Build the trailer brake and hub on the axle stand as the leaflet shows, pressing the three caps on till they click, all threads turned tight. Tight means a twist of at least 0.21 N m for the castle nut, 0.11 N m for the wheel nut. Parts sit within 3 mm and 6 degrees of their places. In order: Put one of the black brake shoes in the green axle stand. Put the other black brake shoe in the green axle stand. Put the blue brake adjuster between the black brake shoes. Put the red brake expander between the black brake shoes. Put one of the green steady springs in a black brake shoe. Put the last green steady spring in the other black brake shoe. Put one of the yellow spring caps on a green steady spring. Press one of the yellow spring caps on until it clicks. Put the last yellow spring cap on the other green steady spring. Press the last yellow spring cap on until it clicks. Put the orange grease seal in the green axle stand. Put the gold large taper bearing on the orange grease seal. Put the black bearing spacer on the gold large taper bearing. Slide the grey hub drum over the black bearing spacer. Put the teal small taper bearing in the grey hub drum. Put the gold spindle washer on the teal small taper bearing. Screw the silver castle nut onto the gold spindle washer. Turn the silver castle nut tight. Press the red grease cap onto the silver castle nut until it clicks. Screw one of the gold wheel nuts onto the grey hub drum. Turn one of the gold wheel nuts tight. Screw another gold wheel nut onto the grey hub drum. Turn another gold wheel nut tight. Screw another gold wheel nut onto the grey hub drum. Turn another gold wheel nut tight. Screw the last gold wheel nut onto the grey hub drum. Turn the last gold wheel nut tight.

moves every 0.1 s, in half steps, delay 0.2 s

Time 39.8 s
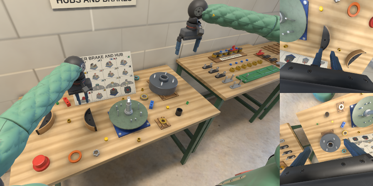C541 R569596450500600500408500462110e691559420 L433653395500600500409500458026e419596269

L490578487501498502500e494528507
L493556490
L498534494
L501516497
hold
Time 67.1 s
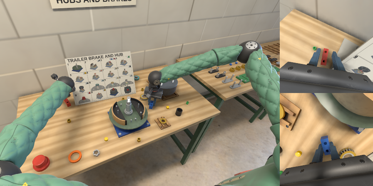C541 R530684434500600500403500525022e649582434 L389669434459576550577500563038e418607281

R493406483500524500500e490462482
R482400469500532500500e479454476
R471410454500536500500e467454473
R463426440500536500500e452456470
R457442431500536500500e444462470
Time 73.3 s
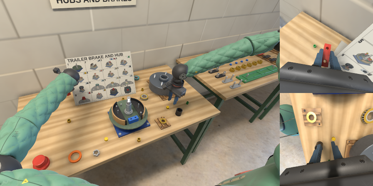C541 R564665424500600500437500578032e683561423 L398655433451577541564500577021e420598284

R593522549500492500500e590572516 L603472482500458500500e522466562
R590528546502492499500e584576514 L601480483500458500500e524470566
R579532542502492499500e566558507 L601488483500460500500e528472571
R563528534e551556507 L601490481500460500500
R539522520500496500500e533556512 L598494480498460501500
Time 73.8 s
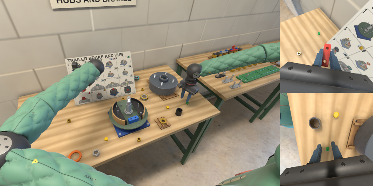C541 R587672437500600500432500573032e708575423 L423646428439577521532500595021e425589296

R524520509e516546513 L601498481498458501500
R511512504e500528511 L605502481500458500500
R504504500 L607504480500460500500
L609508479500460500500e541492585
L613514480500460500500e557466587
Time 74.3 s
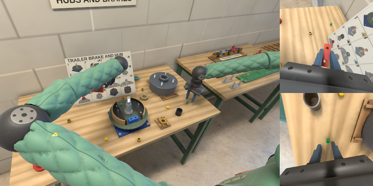C541 R595678441500600500430500571032e715584424 L449646424436577498496500600021e433583312

L616518481500460500500e563462586
L614524482500462500500e569460584
L591540483500470500500e555482572
R499498498 L564550488500478500500e537506560
L531548491e516524543
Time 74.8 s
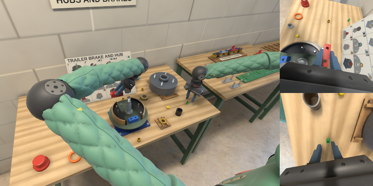C541 R595678441500600500430500571032e715584424 L478652419440576476463500593021e447573330

L507534497500496500500
L500520496
hold
hold
L500496500
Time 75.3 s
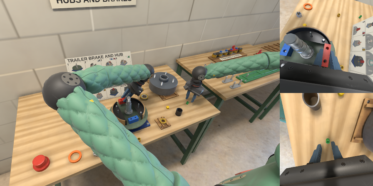C541 R595678441500600500430500571032e715584424 L484662418442576472456500590021e449576334

hold
hold
hold
hold
R498496496 L498496496
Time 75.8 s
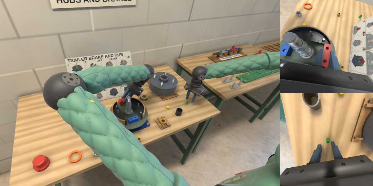C541 R595678441500600500430500571032e715584424 L484662418442576472456500590021e449576335

R496496495 L498496494
hold
L498496496
hold
hold
hold
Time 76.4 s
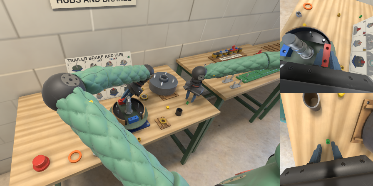C541 R595678441500600500430500571032e714584424 L483662418442576472456500590021e448576334

L500500500
L500502500
L499506498
L499506498
L499508498
L501508497
L501508497
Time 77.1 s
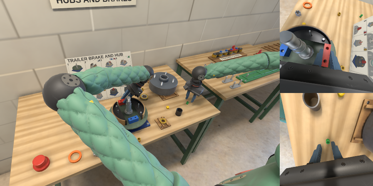C541 R595678441500600500430500571032e714584424 L483664418442576472456500590021e448578335

L501506497
L499506498
L499508498
L501508497
L501506497
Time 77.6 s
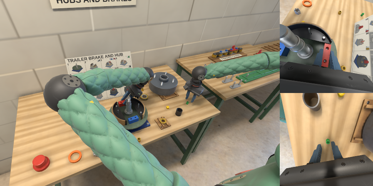C541 R595678441500600500430500571032e714584424 L483667418442576472456500590021e448579336

hold
hold
L499496498
hold
hold
hold
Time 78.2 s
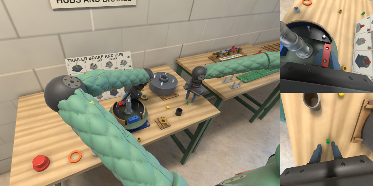C541 R595678441500600500430500571032e714584424 L483668418442576472456500590021e448580336

R496504502 L501498497500500500510
R493512505 L501498497500500500507
R493524505
R498530501
R501528497
R501516497 L498494496
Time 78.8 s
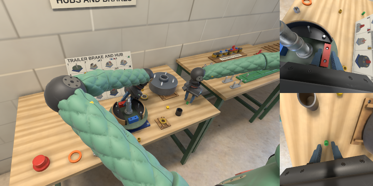C541 R594683442500600500430500571032e712586426 L484668418442576472456500590028e448580336

R499506498 L498476496
R499502498500500500468 L492458497501500497503
L463452501505500491500
L428458505508500483500e463508450
L401474508510502478500e454518439
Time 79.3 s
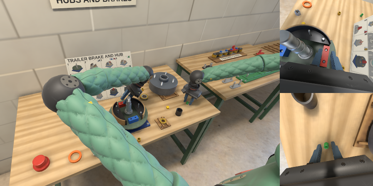C541 R594686442500600500430500571017e712587427 L481662418444578473456500590032e446578332

L395488510511504476500e452532440
L392496512514504472500e451544441
L394498513513504470500e455546445
L395500510513504470500e462544451
R501494497 L394504511515502470500
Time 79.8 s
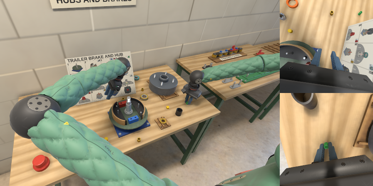C541 R594686442500600500430500571014e712587427 L454659422464592483459501591031e433585313

R498478496 L394504513515502470500
R491460495e483482501 L396504512514504472500e478546479
R468448486500498500500e460472504 L396506512513504475500e484540489
R440442476500496500500e436468512 L395508510511502476500e491538499
R419444468500494500500e414470517 L393510509509502481500e495538513
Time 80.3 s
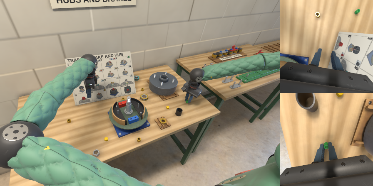C541 R591679441500600500430500571014e710583426 L425660425489599495462500592031e424596301

R411450466500494500500e408472518 L394512511506502489500e500532526
R409454465500494500500e403476518 L395516510504502494500e506530539
R411458464e402480516 L395516510502500499500e512526549
R411462464501494502500e403484511 L399522508e513528555
R409462465501494502500e400486510 L404528509e516534563
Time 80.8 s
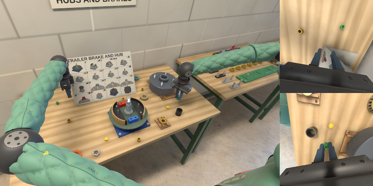C541 R567667433501600500426501568014e688574429 L396666428501600500463501593031e424603304

R406462464500494500500e397488507 L415540506e516538563
R406464464500494500500e397490503 L435544506
R405468462501494502500e396494501 L462538503
R405466462501494502500e397496499 L487528501
R408470463501494502500e395500495 L500512500
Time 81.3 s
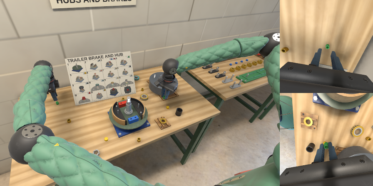C541 R541658423501600500423500563014e663568429 L375677430501600500463501593031e425610313

R407472461498494501500e395504493
R403476461498494501500e389508491
R404482465501494502500e392512487 L504496498
R419498469e407520490
R437510475501498502500e421524493
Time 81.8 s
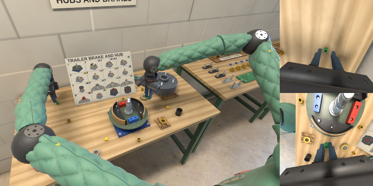C541 R515652414501600500419501559014e638566425 L375679430500600500463500593031e425611313

R468518486
R491520493
R502512499
R504506498500498500500
hold
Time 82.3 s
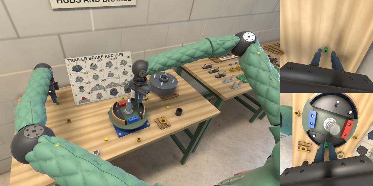C541 R506656411500600500419500558014e629569424 L375679430500600500463500593031e425611313

R502498499500500500500
hold
hold
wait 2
R506498498 L506494499
R506498499
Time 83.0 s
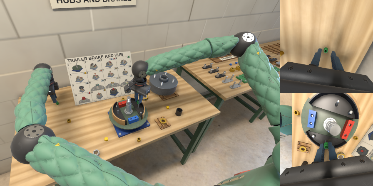C541 R506657411500600500419500558014e629569424 L375679430500600500463500593031e425611313

R506496499 L506494499
R504496500
hold
hold
hold
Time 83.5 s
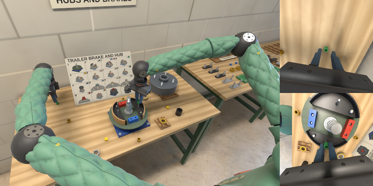C541 R507657411500600500419500558014e629569425 L375679430500600500463500593031e425611313

R503500497
R503504497
R503506497
R504506498
R502508499
R502508499
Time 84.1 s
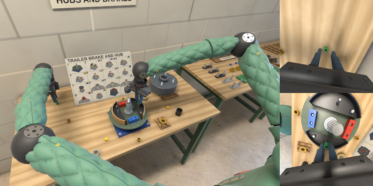C541 R507658411500600500418500558014e629570425 L375679430500600500463500593031e425611313

R502508499
R504508498
R504508498
R502508499
R502508499
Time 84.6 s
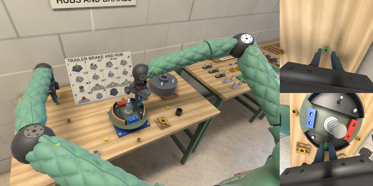C541 R507661411500600500418500558014e629571426 L375679430500600500463500593031e425611313

R502508499
R504508498
R504508498
R504508498
R502508499
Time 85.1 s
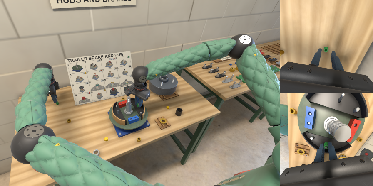C541 R507664411500600500419500558014e628573426 L375679430500600500463500593031e425611313

hold
hold
hold
R502500499500500500510 L504506498
R502500499500500500509 L506518499
L506526498
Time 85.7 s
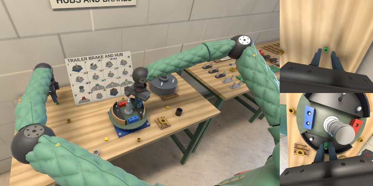C541 R507665411500600500419500558014e628573426 L375679430500600500463500593031e425611313

L504524498
L504516498
R503490497 L504508498
R504468498e491496495 L504502498
R509446501500500500513e501486493 L504500498500500500468
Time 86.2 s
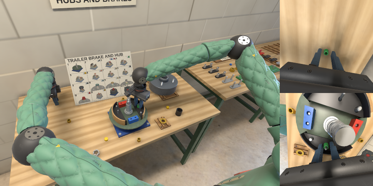C541 R507666411500600500419500558023e628573426 L376685431500600500463500593031e425614313

R535446511500496500500e528490503
R565466524500494500500e555500516
R587494535500492500500e573512523
R591516535500490500500e571524524
R591528535500488500500e571530524
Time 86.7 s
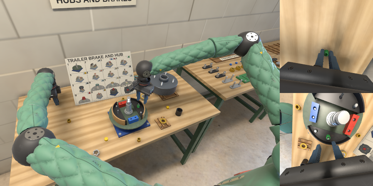C541 R516656414500600500417500556036e641569427 L376686430500600500463500593014e425614313

R590532533500488500500e571532524
R588536532500490500500e568534521
R590542531500490500500e570538520 L503492497
R585544531500490500500e562540517 L506474498
R578544530500490500500e556538515 L509452496
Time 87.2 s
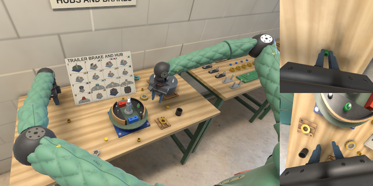C541 R539665423500600500412500547036e663575432 L376686430500600500463500593014e425615313

R568546525499492498500 L532434488
R551542517500494500500 L557426480e498472479
R532534508500496500500 L577430471500498500500e495468467
R515522504 L591442468e494472466
R504512500502498499500 L601450466499498498500e493480464
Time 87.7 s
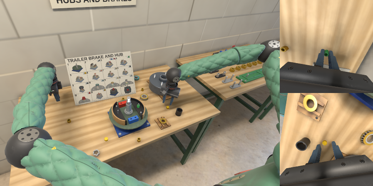C541 R557678430499600500408500540036e677582434 L386671427499600500462500593014e423607305

L602456465499498498500e493488468
R502500499 L604462464e494490472
L604466464499498498500e497488477
L609466464499496498500e498488481
L607468465e500488485
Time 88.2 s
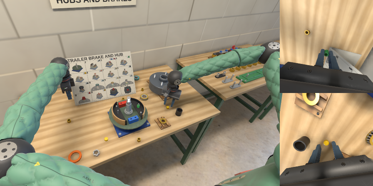C541 R557680430500600500408500539036e677582434 L410661419500600500461499592014e421601291

L607472465
L609474464499498498500
L604478464
L609478464500498500500e503490501
L609480464498498501500e504484505
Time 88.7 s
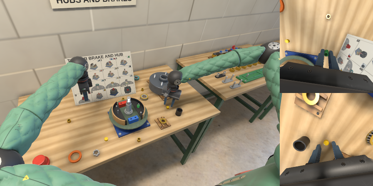C541 R557680430500600500408500539036e677582434 L437655410500600500459500591014e420598283

L611482463e506484508
L611486463499498498500e505490511
L609492464e506488515
L593504469499498498500
L576516474
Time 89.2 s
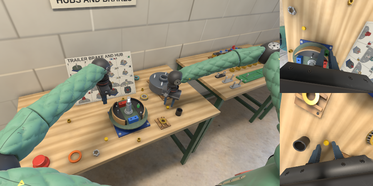C541 R557680430500600500408500539036e677583434 L465651400500600500457500590014e421594282

L546524485
L519524494
L504514498
L502506499
R504496498
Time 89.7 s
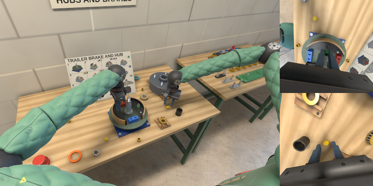C541 R557680430500600500408500539036e676583434 L478656396500600500457500590014e421595283

hold
hold
L502496499
hold
hold
hold
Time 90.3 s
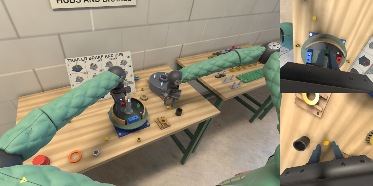C541 R557680430500600500408500539036e677583434 L478657396500600500457500590014e421595284

R501498497 L502498499
hold
R502498499
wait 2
L502498499
L502500499
L502504499
L502506499
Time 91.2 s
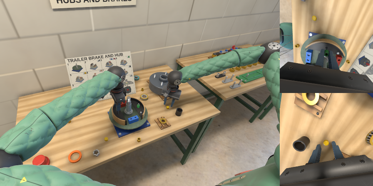C541 R557680430500600500408500539036e676583434 L478657396500600500457500590014e421596284

L502508499
L504508498
L504508498
L502510499
L502508499e504496514
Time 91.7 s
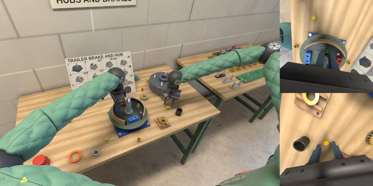C541 R557680430500600500408500539036e676583434 L478660396500600500457500590014e420597284

L502508499e501500513
L502506499e501504513
L501508497
L503508497
L502508499
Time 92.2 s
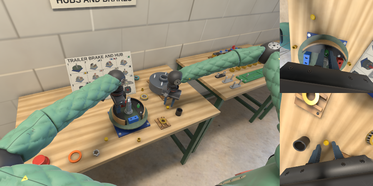C541 R557681430500600500408500539036e676583434 L478663397501600500457500590014e420597284

L502508499
L502508499
L502506499
hold
hold
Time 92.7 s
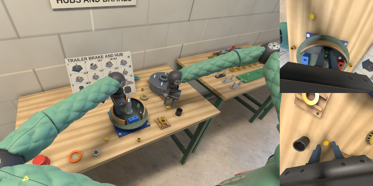C541 R557680430500600500408500539036e676583434 L478666397500600500457500590014e420598285

L503498497500500500510
L503498497500500500508
hold
hold
L502490499
L502466499
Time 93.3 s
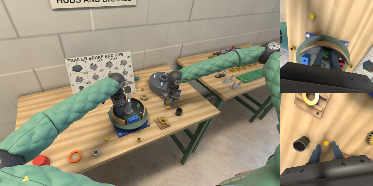C541 R557681430500600500408500539036e676583434 L478666396501600500457500590022e420598284

L501444493501500502513
L487450464e497492468
L470474430500502500500
L459504409500504500500
L458530407500506500500
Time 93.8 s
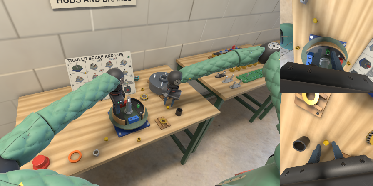C541 R557680430500600500408500539036e676583434 L473657387500600500457500590035e419598275

L464552415498506501500
L469566424498506501500e492548425
L478570444
L487568464500504500500
L495552483
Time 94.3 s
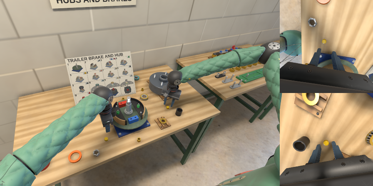C541 R557680430500600500408500539036e677583434 L465671369500600500461500592035e416611253

L499534492
L501514497
L502504499
hold
hold
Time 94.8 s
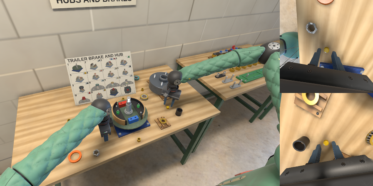C541 R557680430500600500408500539036e677583435 L464680366500600500463500593035e416615250

hold
L504514500
L505530502
L503532503
L503522501
L504510498
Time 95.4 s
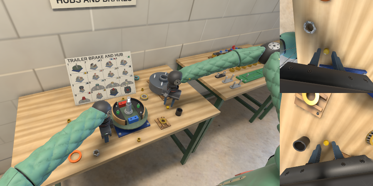C541 R557680430500600500408500539036e676583434 L464685367500600500463500593035e415616251

L504502498
hold
hold
L502496499500500500464
hold
hold
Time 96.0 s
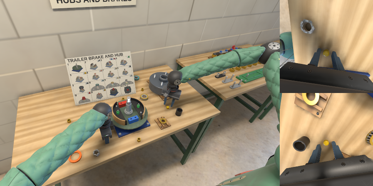C541 R557680430500600500408500539036e676583434 L464687367500600500463500593035e415617252

hold
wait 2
L502494499
L502480499
L503460501e501480508
L508436508500498500500
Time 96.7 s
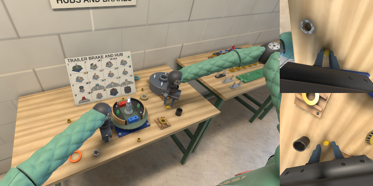C541 R557680430500600500408500539036e676583434 L464687367500600500463500593019e415617252

L512416519
L519414535498496501500
L526414550500496500500
L533426562500496500500e508446579
L536434567500496500500e511446587
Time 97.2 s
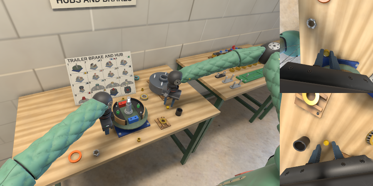C541 R557680430500600500408500539036e677583434 L467667374500600500460500592019e416608259

L539440575501496502500e515448596
L539454575500496500500e519454594
L534478564500496500500
L528498551
L516512528
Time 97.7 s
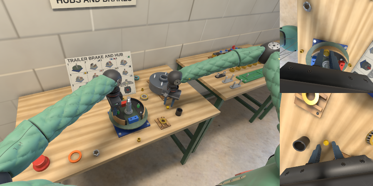C541 R557681430500600500408500539036e676583434 L476655391500600499457501590019e420595280

L506516508
L501512497
hold
hold
hold
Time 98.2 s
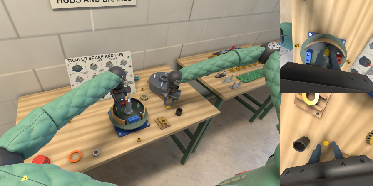C541 R557680430500600500408500539036e676582434 L478658397500600500457500590019e421595284

L502500499
L502502499
L502504499
L504506498
L503506497
